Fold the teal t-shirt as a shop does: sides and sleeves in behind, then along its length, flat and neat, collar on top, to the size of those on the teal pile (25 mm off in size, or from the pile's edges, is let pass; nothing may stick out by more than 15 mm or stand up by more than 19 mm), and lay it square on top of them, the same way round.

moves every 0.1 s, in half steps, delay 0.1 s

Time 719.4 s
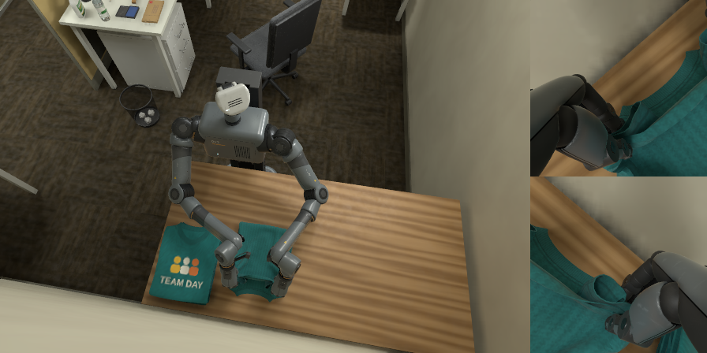C566 R463875289508598516495517402001t517538623i524555625m506555625r487549621e403832376 L511875281498598518528483594000t516465624i524449625m506448625r487452622e555839377

R496532482507500498500t502518493i499489496m500494497 L494534481507500498500
R496528486506500500500t502521491i499487495m500493497 L496526486505500498500
R499518491t501515495i499490497m500495498r500499500 L499518491503500497500
R499510496502500501500 L499510496503500499500
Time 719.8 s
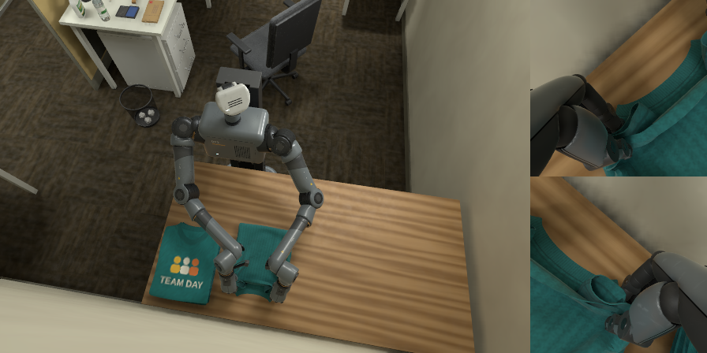C566 R462883285508597523495523403001t517538623i524554625m506555625r487549621e410829375 L510883277500597524528477593000t516465624i524449625m506448625r487452622e549838372

Ri499490496
Rt501516494m500494498
hold
L500500500
hold
